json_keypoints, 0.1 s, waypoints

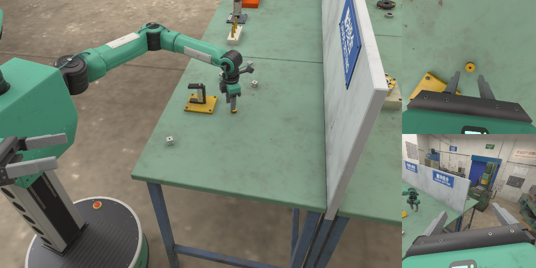R 500 -171 506, 76 65 -7, 62 -68 38, 110. L 542 604 49, 0 0 -100, 66 -75 1, 44. Base. Camera 935 -409 916, -35 63 -69, 90 43 -6
{"right": {"points": [409.3, -249.5, 514.6, 459.5, -127.1, 481.1, 540.5, -215.8, 530.8]}, "left": {"points": [542.1, 604.3, 168.7, 563.5, 579.6, 48.8, 521.4, 627.9, 48.5]}, "base": [0.0, 0.0, 0.000]}

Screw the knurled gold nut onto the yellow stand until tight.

{"right": {"points": [409.1, -249.7, 514.4, 459.3, -127.3, 481.1, 540.3, -216.0, 530.8]}, "left": {"points": [547.0, 607.9, 148.3, 569.0, 583.6, 28.5, 527.4, 632.4, 28.1]}, "base": [-0.1, -0.5, 0.000]}
